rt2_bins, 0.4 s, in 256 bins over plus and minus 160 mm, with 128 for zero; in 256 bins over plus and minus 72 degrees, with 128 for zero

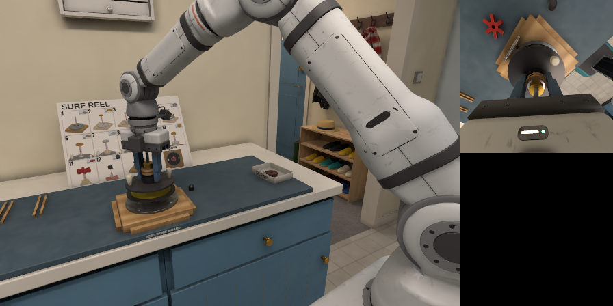R 607 244 112, 0 0 -100, -78 -63 0, 38. Camera -42 404 381, 80 -50 -31, -53 -85 -1

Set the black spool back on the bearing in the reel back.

0 128 128 127 128 128 128 129
